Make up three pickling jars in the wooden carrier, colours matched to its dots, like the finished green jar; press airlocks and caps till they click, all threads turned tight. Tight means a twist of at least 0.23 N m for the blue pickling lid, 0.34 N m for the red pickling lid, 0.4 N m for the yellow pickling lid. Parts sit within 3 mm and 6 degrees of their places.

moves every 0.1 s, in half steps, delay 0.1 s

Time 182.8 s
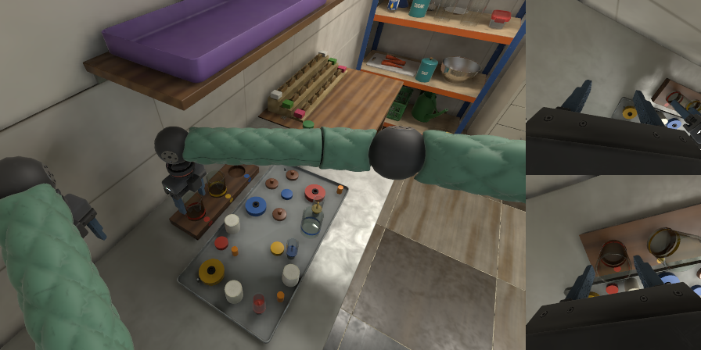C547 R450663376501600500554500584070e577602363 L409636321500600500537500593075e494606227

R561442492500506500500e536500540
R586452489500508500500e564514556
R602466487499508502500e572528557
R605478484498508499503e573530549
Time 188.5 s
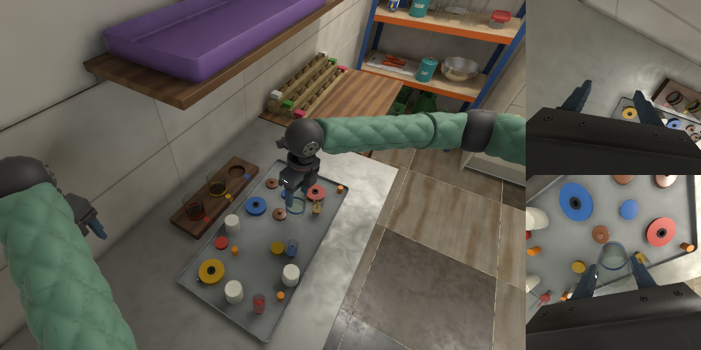C547 R522657377500600500569500572057e646618400 L410636321500600500537500593075e494605227

R422482576502490501500e417470486
R419484578502488501500e411472479
R419490579502488501500e407472474
R417494579502490501500
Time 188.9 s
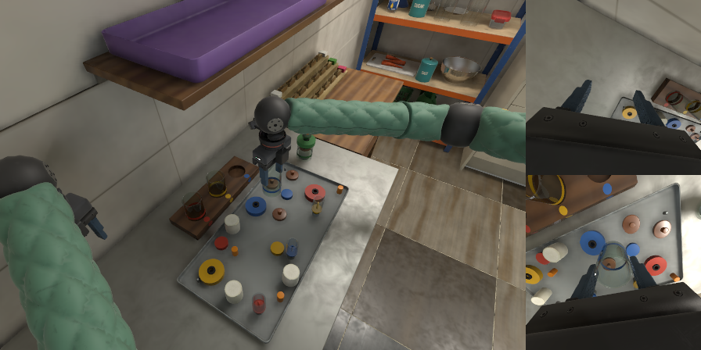C547 R505654394501600500563500577057e631611398 L410636321500600500537500593075e494605227

R419498578501490503500
R423502575501490503500
R429508571502490501500
R435514560504492501500
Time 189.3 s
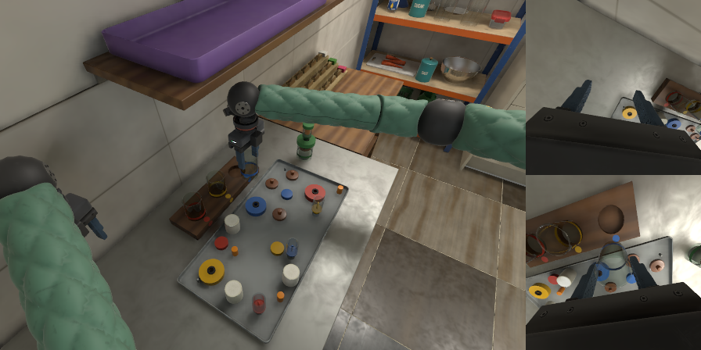C547 R487654411501600499557500582057e614605392 L410636321500600500537500593075e494605227

R459518537504494501500
R483520517
R498510506
hold
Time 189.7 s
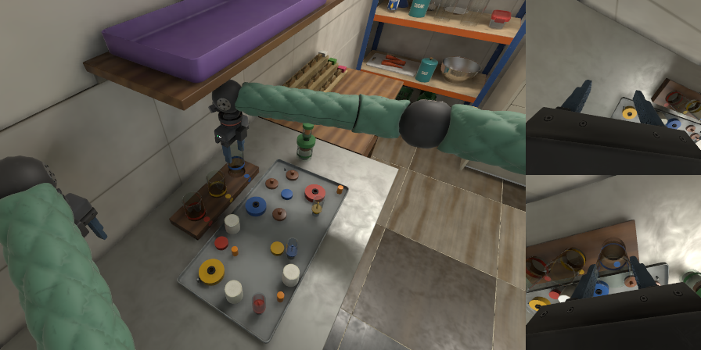C547 R477659420500600500553500585057e601602386 L410636321500600500538500593075e494606227

hold
hold
hold
hold
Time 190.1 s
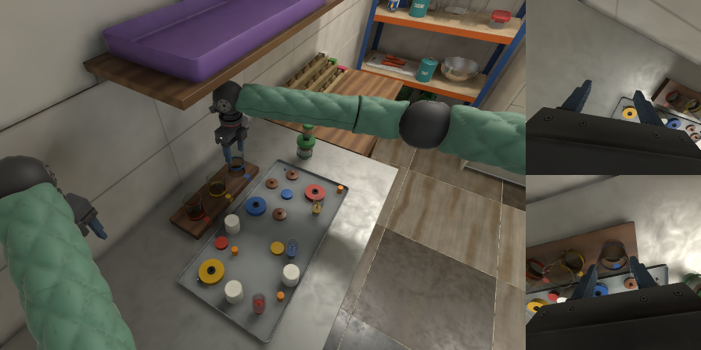C547 R477659421500600501553499585057e601602386 L410636321500600500537500593075e494606227

hold
hold
hold
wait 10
R501500496
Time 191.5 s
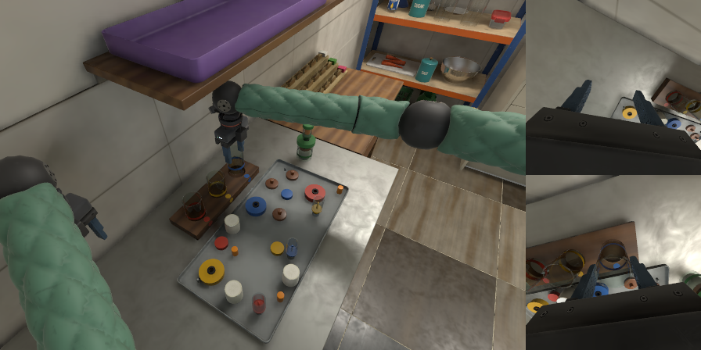C547 R477659421500600501553499585057e601602386 L410636321500600500537500593075e494606227

R503508497
R503516497
R501522496
R501522496
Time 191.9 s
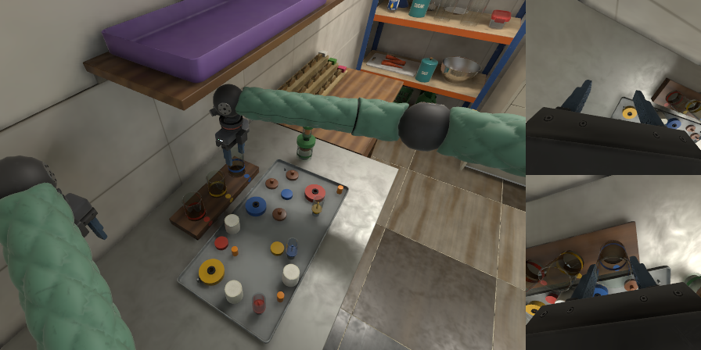C547 R477662421500600501553499585057e601603385 L410636321500600500537500593075e494606227

R501518496
R501508496
hold
hold
hold
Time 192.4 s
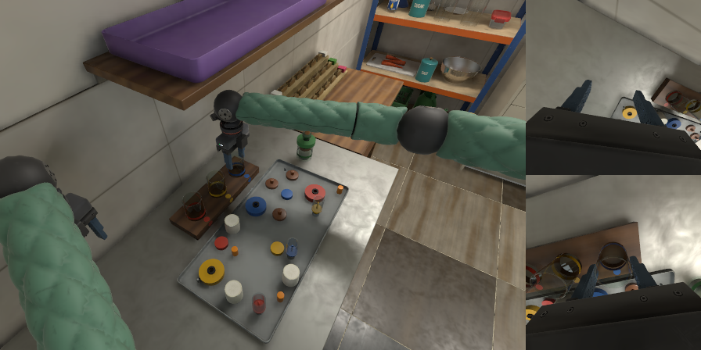C547 R477666421500600501553499584057e601605384 L410636321500600500537500593075e494606227

R501498496500500500513
hold
hold
hold
R501488496
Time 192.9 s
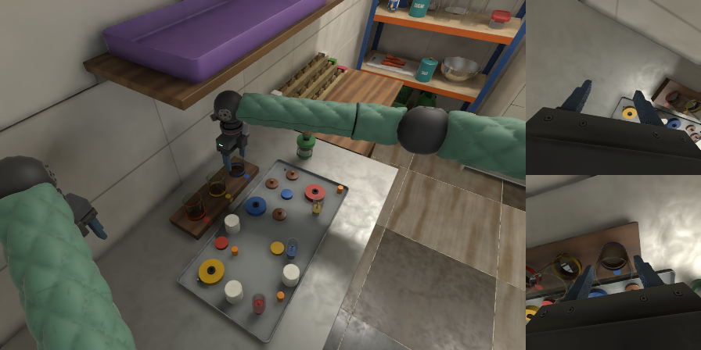C547 R477667421500600501553499585070e601605384 L410636321500600500537500593075e494606227

R503478497e468484483
R503464497e470476488
R501454498
R500452489
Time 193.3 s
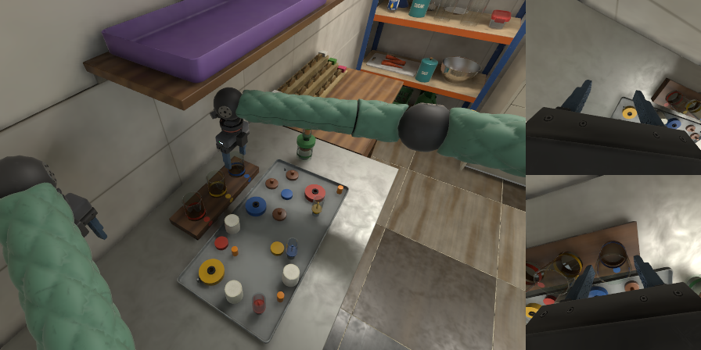C547 R478663421500600501553499585070e601603385 L410636321500600500537500593075e494605227

R502462475
R502478451500500500497
R501488427
R501496406498500499497
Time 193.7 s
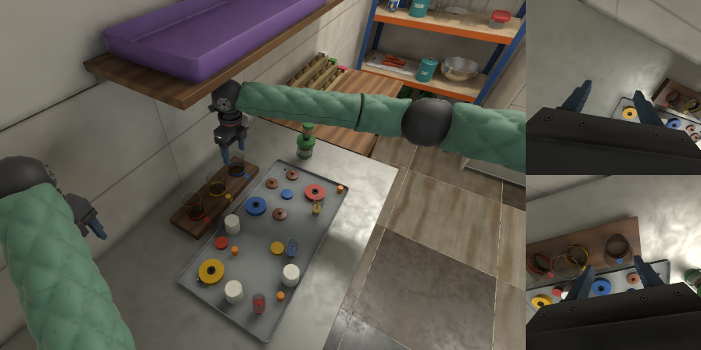C547 R478656416500600501554499584069e603601387 L410636321500600500537500593075e494606227

R500502399
R500508392e483524478
R499510394
R502514399500500500497
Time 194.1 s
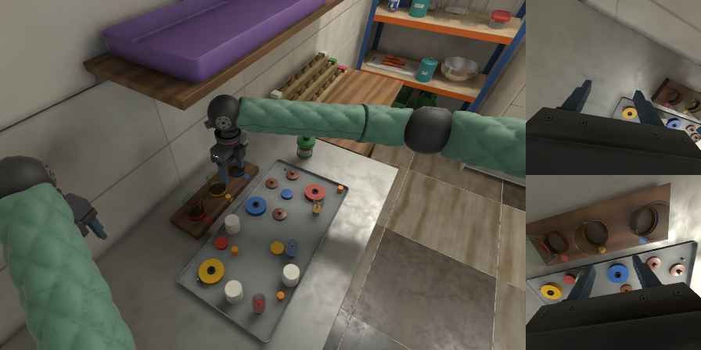C547 R478657395500600500554500584066e605607386 L410636321500600500537500593075e494606227

R501522395
R501526406
R502532421
R501530444
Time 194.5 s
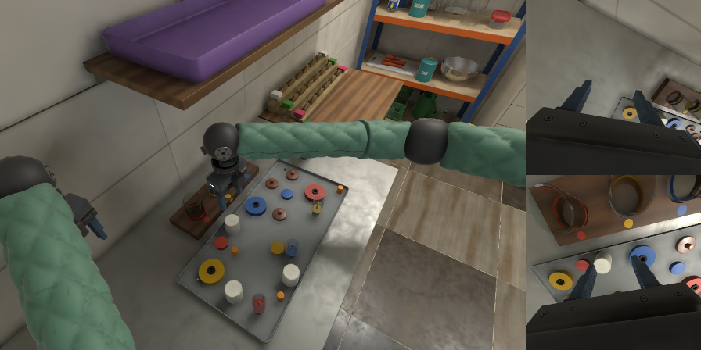C547 R478662374500600501554499584063e605614383 L410636321500600500537500593075e494605227

R502526468
R502516490
hold
hold
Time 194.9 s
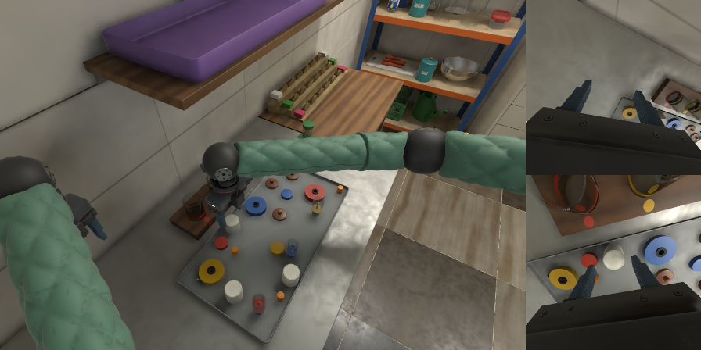C547 R478668366500600501554500584063e605618380 L410636321500600500537500593075e494605227

hold
R503496499
hold
R504498500
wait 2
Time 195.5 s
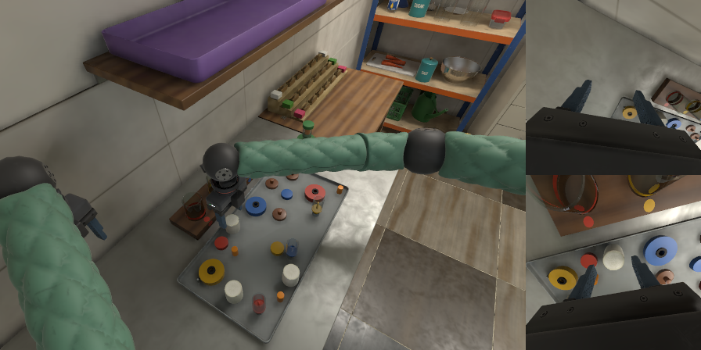C547 R478668366500600500554500584063e605618380 L410636321500600500537500593075e494605227

R501496498
hold
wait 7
R501508498498498499500e484498487
R501520498
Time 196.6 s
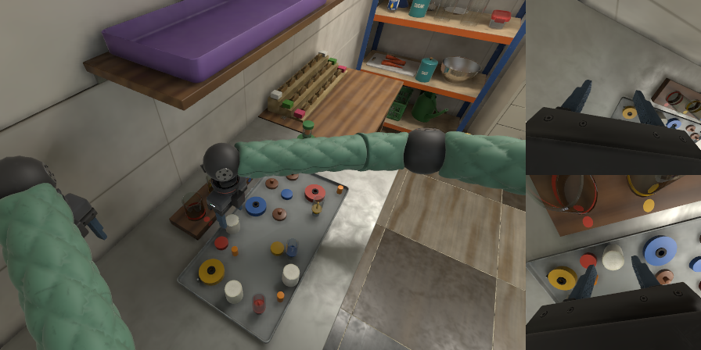C547 R478668366500600500554500584063e605618380 L410636321500600500537500593075e494605227

R500526500
R503526499
R503514499
hold
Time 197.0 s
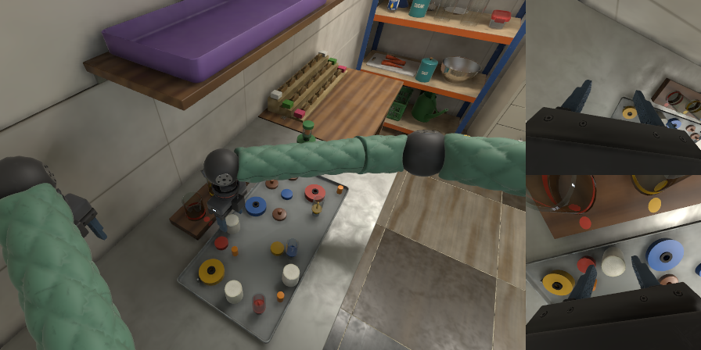C547 R478674366500600499553500585063e605619380 L410636321500600500537500593075e494605227

hold
R503496499500500500478
hold
hold
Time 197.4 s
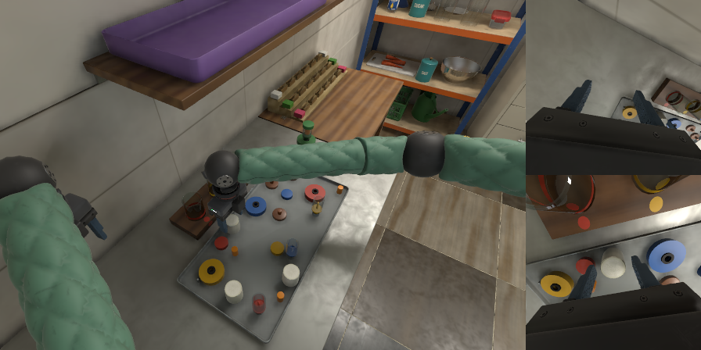C547 R478674366500600499553500585061e605620379 L410636321500600500537500593075e494605227

hold
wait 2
R501484498500500500497
R499468497
R494440500
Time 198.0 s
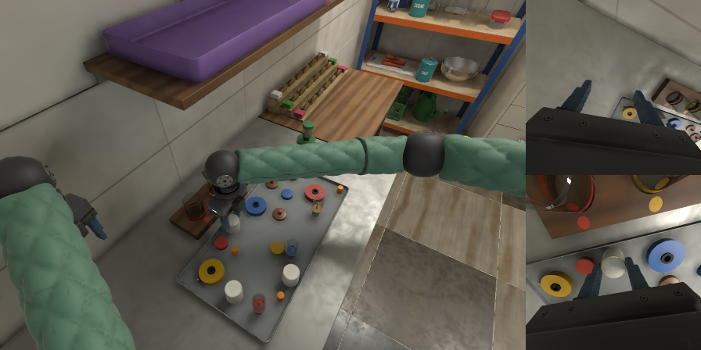C547 R478674367501600499553500585042e605619380 L410636321500600500537500593075e494605227

R483418504
R465406512
R445410519e425438472
R426424524
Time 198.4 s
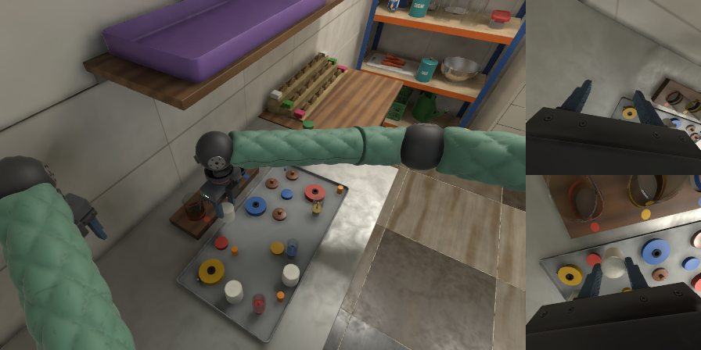C547 R474659368500600499553500585042e600613380 L410636321500600500537500593075e494605227

R415440529
R416464527
R428486523
R455504514
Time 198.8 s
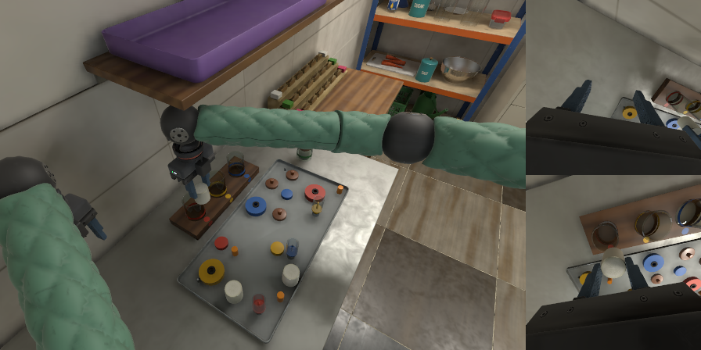C547 R456647374501600499553500585042e584600371 L409636321500600500537500593075e494605227

R482512508
R499508504
R503500499501500503500
L504496500
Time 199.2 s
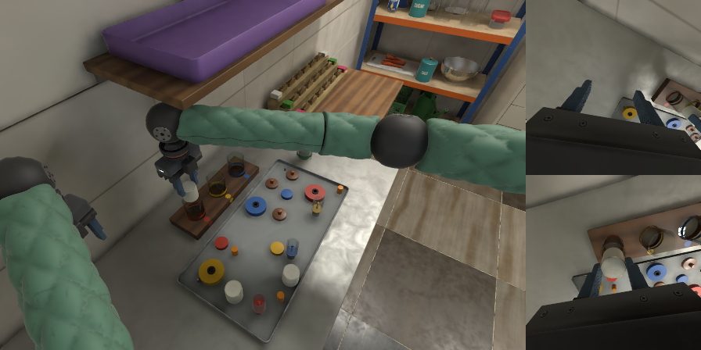C547 R449648376501600499553500585042e577597365 L410636321500600501538500593075e494606227

hold
hold
hold
hold
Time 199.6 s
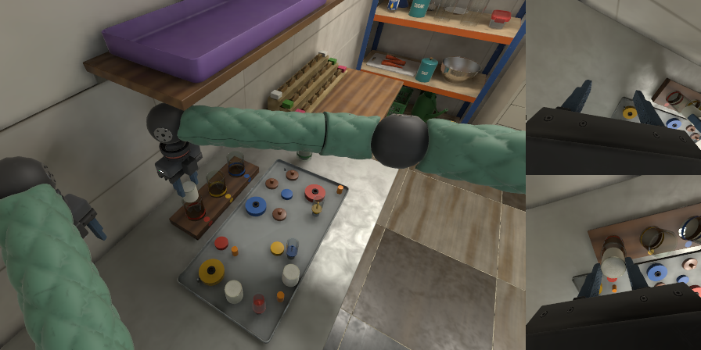C547 R449649376500600500553500585042e577597365 L410636320500600500537500593075e494606226

hold
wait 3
R504506501
R504516501
R504532500
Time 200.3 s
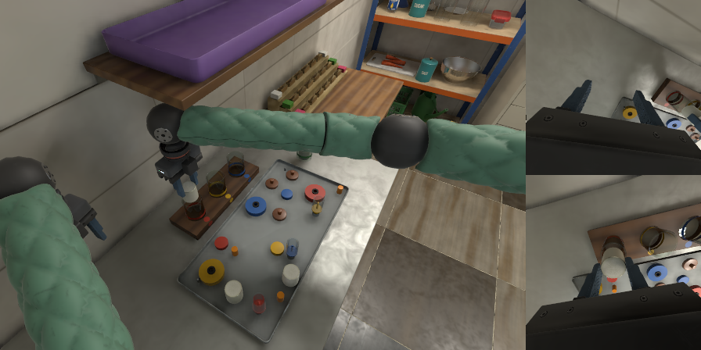C547 R449649376500600500553500585042e577597365 L410636320500600500537500593075e494606227

R503538497
R503536497
R503524499500500500510
R504512500
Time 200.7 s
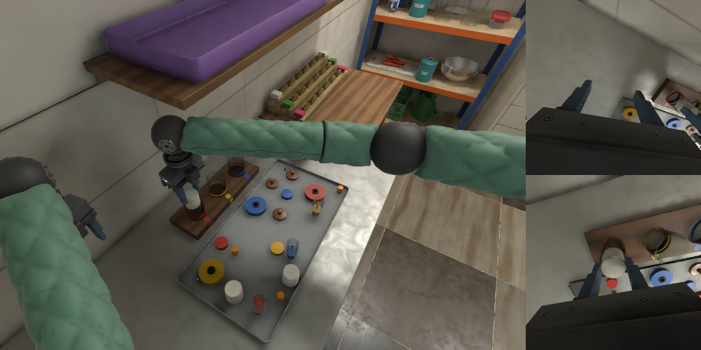C547 R449657376500600499553500585042e577601363 L410636321500600500537500593075e494606227

hold
hold
hold
hold
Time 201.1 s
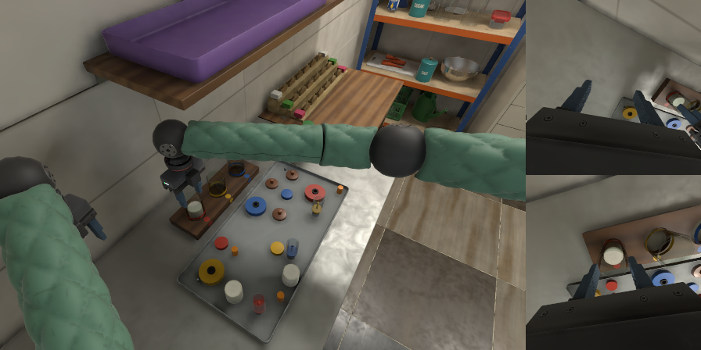C547 R449659376500600500553500585052e577602363 L410636320500600500537500593075e494606227

hold
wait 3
R503488499
R506480496
R515478478e488492491
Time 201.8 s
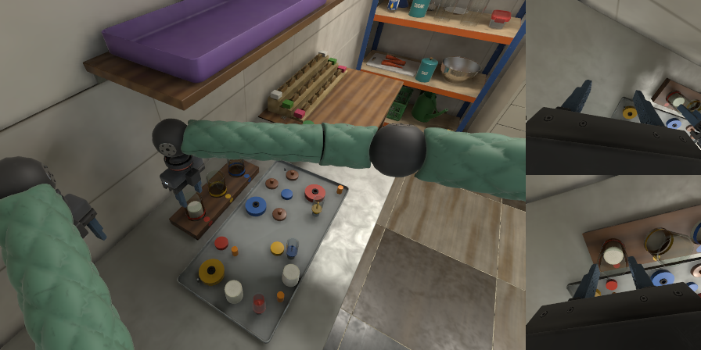C547 R449658376500600500553500585052e577601363 L410636320500600500537500593075e494606227

R525482458500500500503e503504499
R536486437e514520503
R547492420500500500503e521532506
R551500411e521538502
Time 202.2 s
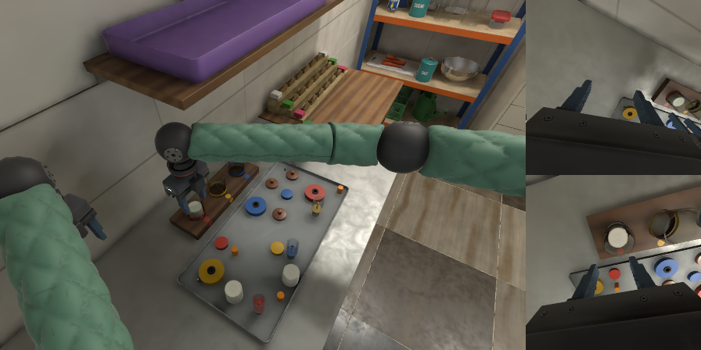C547 R455655366500600500553500585056e582603368 L410636320500600500537500593075e494606226

R551502411e518538499
R550508408e516538493
R552510409498502499503e514538493
R551512411e511536489
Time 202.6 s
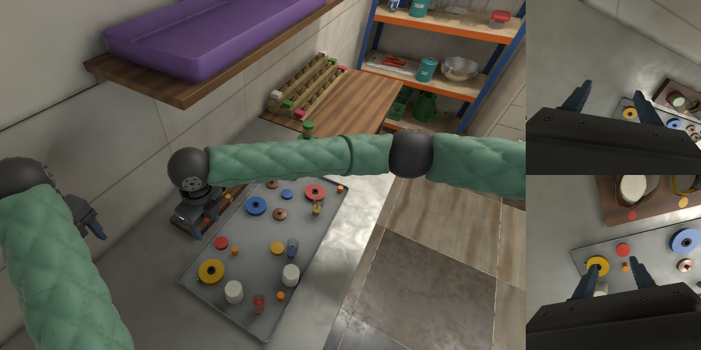C547 R466657347500600500553500585059e590612372 L410636320500600500537500593075e494606227

R552516409e510538487
R551516411e509536484
R549520414
R544526423
